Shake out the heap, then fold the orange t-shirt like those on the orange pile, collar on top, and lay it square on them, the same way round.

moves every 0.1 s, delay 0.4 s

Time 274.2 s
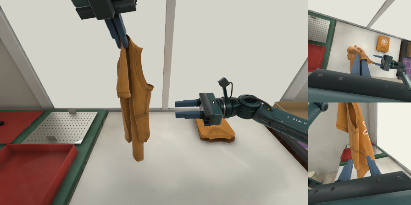C535 R519571339401513510509493599043e619563274 L481520341514590541599486497003e411498288 E500535

R483499495500501502500
R481499495500501502500
R480499495500501502500
R479499495500500502500
R480499497499500502500
R481499498499501502500
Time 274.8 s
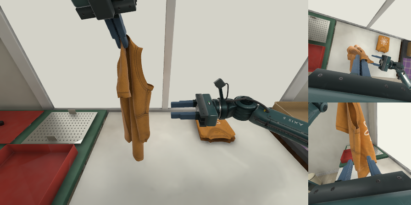C535 R513570337401511512511494599043e617564276 L481520341514590541599486497003e411498288 E500535

R483499499
R484500500500500501500
R484500501
R484500501
R485499502
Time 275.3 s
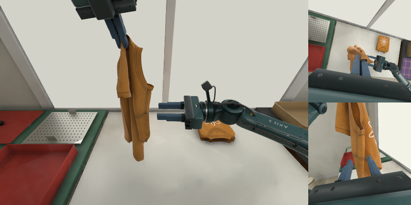C535 R502570336401508513512496599043e613567280 L481520341514590541599486497003e411498288 E500535

R486499502500500501500
R488500502
R490500502
hold
hold
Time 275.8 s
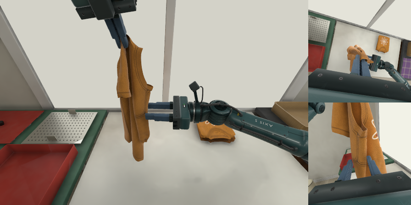C535 R493570336401507512512496599043e607568285 L481520341514590541599486497003e411498288 E500535

R500500500
hold
hold
hold
hold
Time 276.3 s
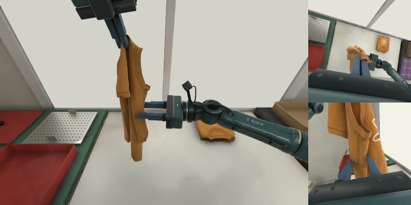C535 R490570337401506512512496599043e606568287 L481520341514590541599486497003e411498288 E500535

hold
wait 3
R500500500500500500508
hold
hold
hold
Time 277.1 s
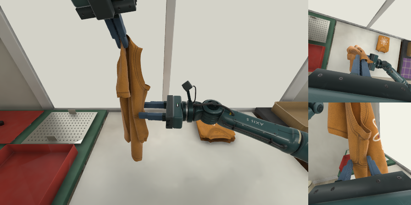C535 R490570337401506512512496599043e605568287 L481520341514590541599486497003e411498288 E500535

R500500500500500500506
hold
hold
R498500500
R495500500
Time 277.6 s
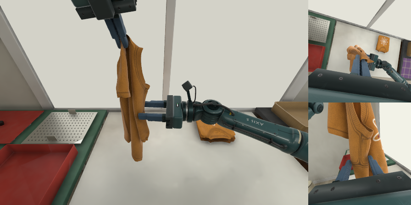C535 R490570337401506512512496599057e605568287 L481520341514590541599486497003e411498288 E500535

R493500501
R492500501
R492500501
R494500501
hold
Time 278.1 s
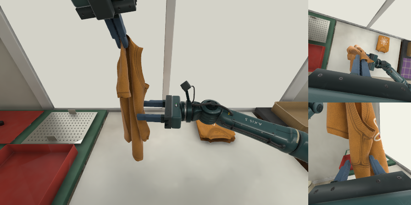C535 R488570337401506512512496599057e604568288 L481520341514590541599486497003e411498288 E500535

R499500500
hold
hold
hold
hold
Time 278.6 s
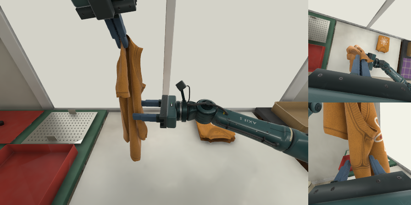C535 R485570338401506512512496599057e602568290 L481520341514590541599486497003e411498288 E500535

hold
hold
hold
hold
R503500499499499500495
